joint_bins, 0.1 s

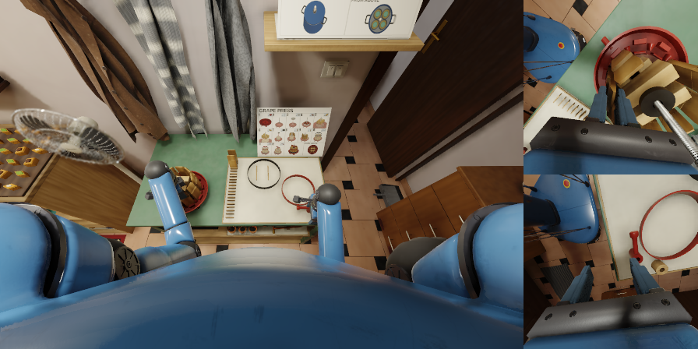R joints 1 -17 126 0 -108 91, 321 -218 176, 0 0 -100, 100 -3 0, 67. L joints 26 4 103 0 -107 -81, 418 379 167, 0 -1 -100, 83 57 0, 19. Torso joints 787. Base. Head 0 61. Camera 96 0 936, 49 0 -87, 0 -100 0

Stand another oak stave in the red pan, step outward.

128 128 128 128 128 128 181 128 129 133 128 121 128 51 128 128 128 128 128 128
